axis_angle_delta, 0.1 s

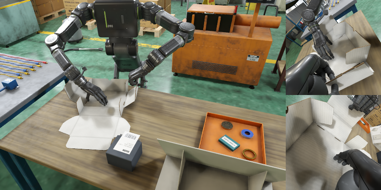R 520 -54 13, 3 4 -100, 13 99 4, 96, tips 15 -15 121, 21 106 124, 4 106 125, -12 106 122, -28 104 102. L 486 180 105, 1 -7 -100, -10 99 -7, 0, tips 17 -31 108, 20 -45 105, 6 -46 63, -10 -43 56, -22 -42 51. Base. Camera 1490 363 778, -80 -11 -59, -11 99 -4

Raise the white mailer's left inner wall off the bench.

right position: -0.5 -0.4 -2.0; rotation: -0.85 0.51 0.12 2.6; gripper: 9.0; thumb: -0.2 0.7 0.2; index: 0.0 0.0 0.0; middle: 0.0 -1.8 0.3; ring: 0.0 0.0 0.0; little: 0.0 0.0 0.0
left position: 0.1 0.0 -0.2; rotation: 0.68 0.66 0.32 0.1; thumb: 0.1 0.1 0.4; index: -0.1 -0.3 1.0; middle: 0.0 0.4 0.9; ring: 0.0 0.2 0.3; little: 0.0 0.0 0.0
base: 0.0 0.0 0.0
